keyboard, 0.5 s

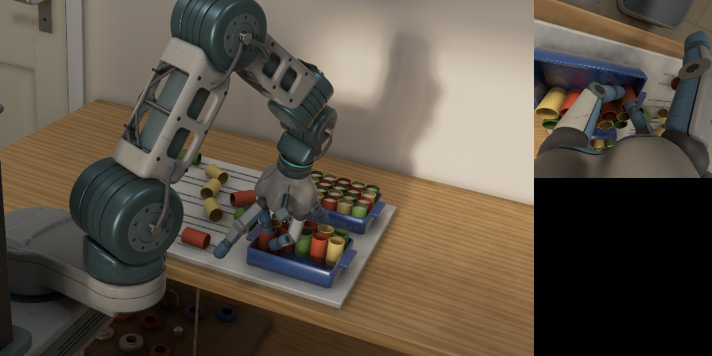R 72 708 1195, -13 97 19, -60 -23 77, 0, tips 0 -9 158, 116 0 145, 0 10 157, -119 0 143. Base. Camera 764, 4 44 90, 100 -9 0

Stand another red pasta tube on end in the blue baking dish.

> d2 r4 s1 i3 j2 z10 thumb 0 -6 0 index 3 0 -2 middle 0 6 0 ring -1 0 -2
